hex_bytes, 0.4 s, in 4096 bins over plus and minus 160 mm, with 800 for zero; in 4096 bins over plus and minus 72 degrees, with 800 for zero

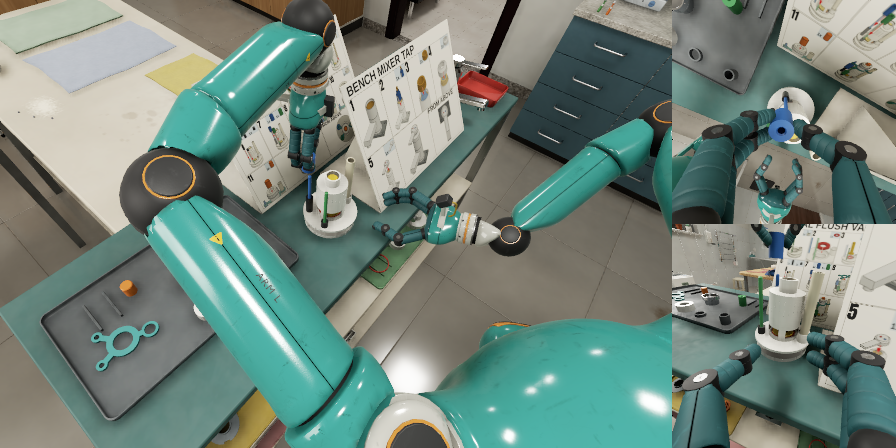R 140 578 461, -89 24 38, 35 -15 92, 50, tips 0 -34 146, 12 33 147, -12 33 146. L -22 470 504, 0 100 -1, 27 0 96, 17, tips 0 17 145, 12 -17 147, -12 -18 147. Base. Camera 666, 5 80 59, 100 -6 0

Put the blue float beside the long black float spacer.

8008008008008008009888008008008008008008008008007F18348177FD8027ECFB7800800800800800800800800800800800800
